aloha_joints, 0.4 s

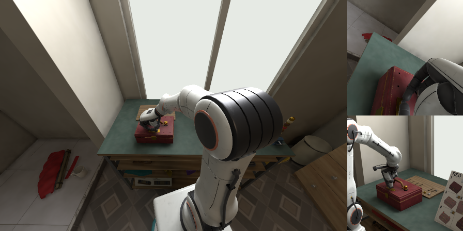R joints -2 3 123 39 39 -99, 558 125 106, 8 -4 -100, 61 79 2, 0, tips 25 52 154, 26 79 157, 10 64 89, -14 60 80, -31 59 73. Torso joints 495. Base. Camera 21 132 708, 70 -22 -67, -30 -95 0
[-0.040, 0.052, 2.152, 0.686, 0.689, -1.728, 0.00, 0.025, 0.052, 0.154, 0.026, 0.079, 0.157, 0.010, 0.064, 0.089, -0.014, 0.060, 0.080, -0.031, 0.059, 0.073, 0.495, 0.000, 0.000, 0.000]

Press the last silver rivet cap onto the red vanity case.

[-0.040, 0.052, 2.153, 0.688, 0.687, -1.730, 0.03, 0.025, 0.049, 0.154, 0.026, 0.085, 0.157, 0.010, 0.062, 0.097, -0.014, 0.058, 0.084, -0.031, 0.057, 0.077, 0.496, 0.000, 0.000, 0.000]
